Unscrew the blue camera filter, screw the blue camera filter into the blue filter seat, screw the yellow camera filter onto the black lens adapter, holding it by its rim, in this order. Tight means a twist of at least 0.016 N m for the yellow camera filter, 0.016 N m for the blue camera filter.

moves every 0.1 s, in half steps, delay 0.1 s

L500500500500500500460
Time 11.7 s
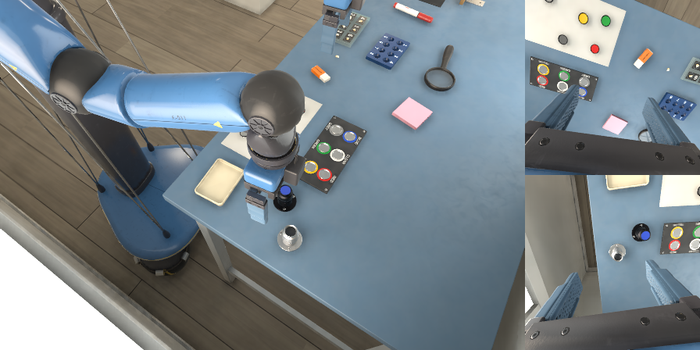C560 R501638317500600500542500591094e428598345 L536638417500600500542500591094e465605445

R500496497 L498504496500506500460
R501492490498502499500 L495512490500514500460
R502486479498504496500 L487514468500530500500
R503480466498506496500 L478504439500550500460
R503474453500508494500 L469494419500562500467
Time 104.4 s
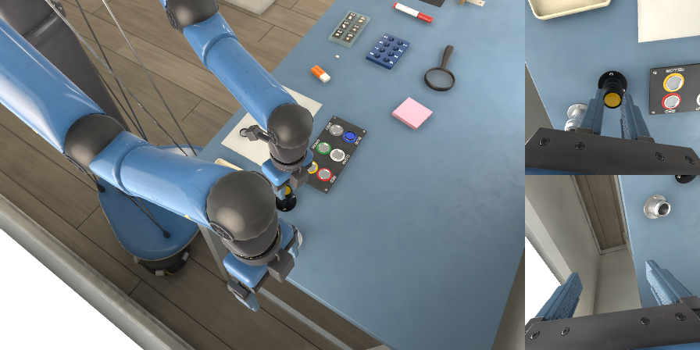C560 R500645283514599491560499580094e430616328 L508678339500600500583500556026e461609403

L500498500498608499500
L500498500498610499500
L500498500500610500500
L500498500500610500500
L500498500500610500500
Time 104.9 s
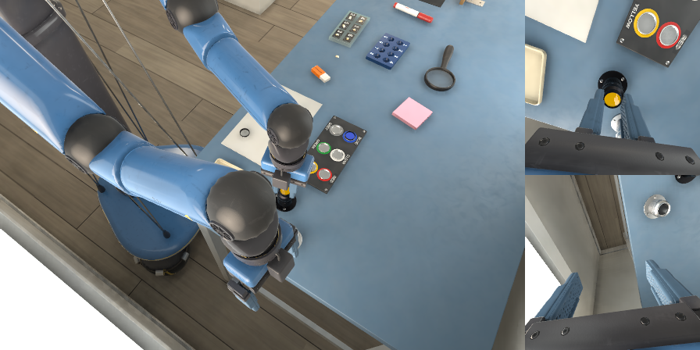C560 R500645283514599491560499580094e430616328 L508677339500600500590500456027e461610403

L502498501500610500500
L500498500500610500500
L500500500500610500500
L498500499500610500500
L498500499498610499500
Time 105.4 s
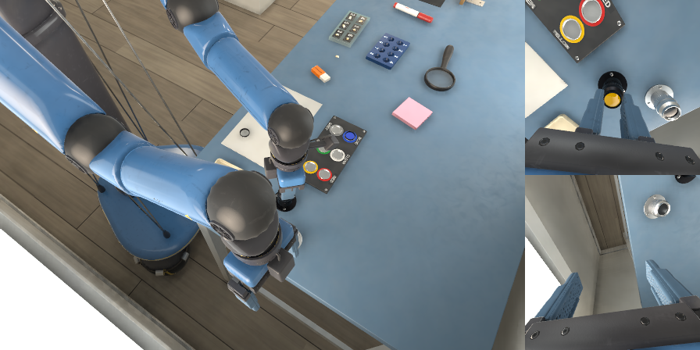C560 R500645283514599491560499580094e430616328 L508677339500600500508500400027e461609403

L500500500498610499500
L500500500500602500510
L499500502500564500500
L500500500499524502500
hold
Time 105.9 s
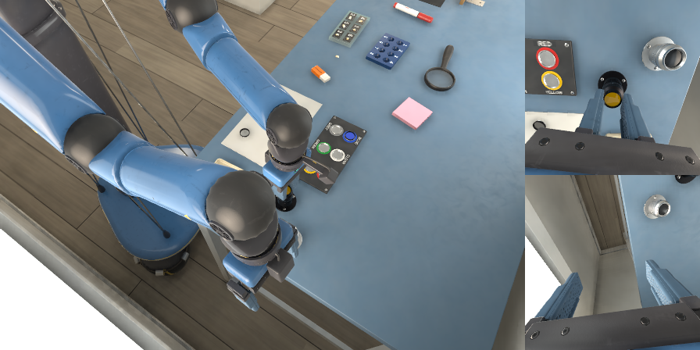C560 R500645283514599491560499580094e430616328 L508677339500600500433500426031e461610403

hold
hold
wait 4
L499500502
hold
hold
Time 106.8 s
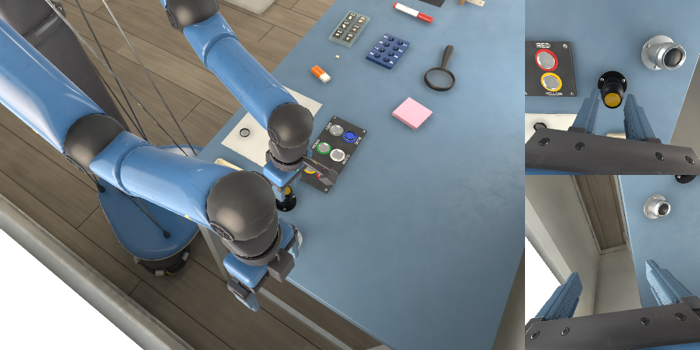C560 R500645283514599491560499580094e430616328 L508677339500600500433500426037e461610403

hold
L500488500500500500540
L500474500500500500540
L500456500500500500540
L499440502500500500540
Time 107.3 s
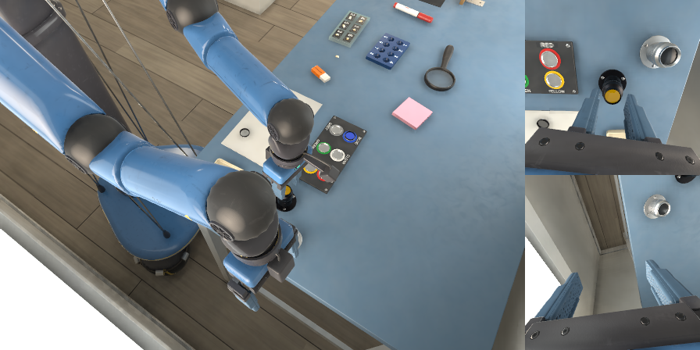C560 R500645283514599491560499580094e430616328 L508674339500600500433500426037e461610404

L499430502500500500540
L500430500500500500528
L500440500
L500454500
L500468500
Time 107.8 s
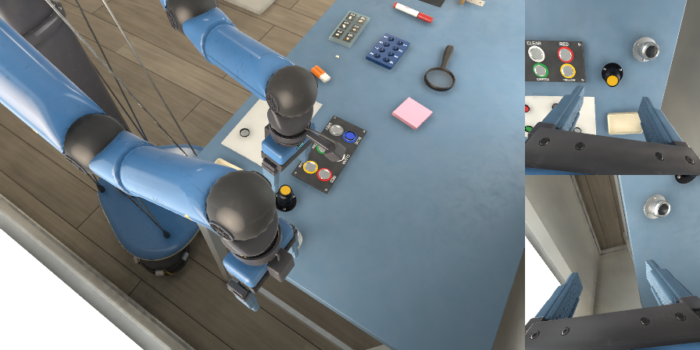C560 R500645283514599491560499580094e430616328 L508656339500600499433499426080e461610404

L500478500
hold
L499496502
hold
hold
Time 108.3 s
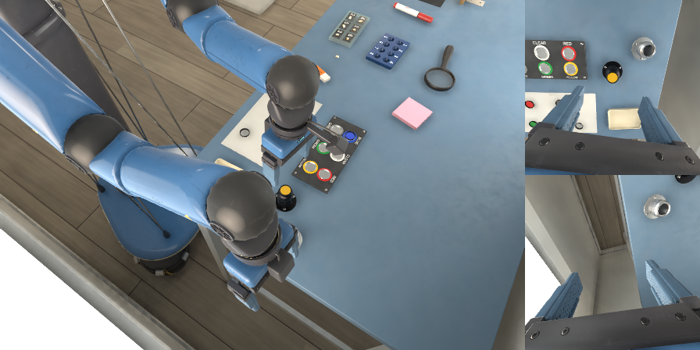C560 R500645283514599491560499580094e430616328 L508652339500600500433500426080e462609403

hold
hold
hold
hold
hold
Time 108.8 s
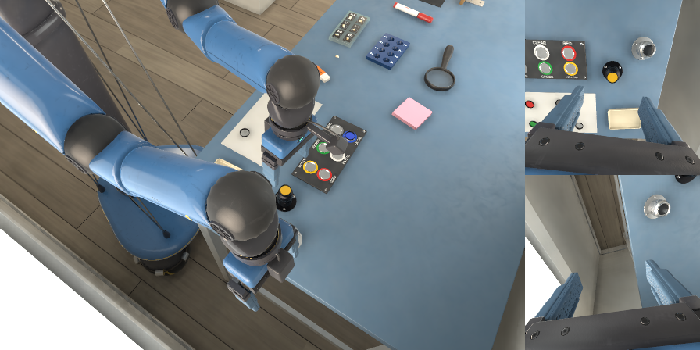C560 R500645283514599491560499580094e430616328 L508653339500600500433500426080e462609403

done
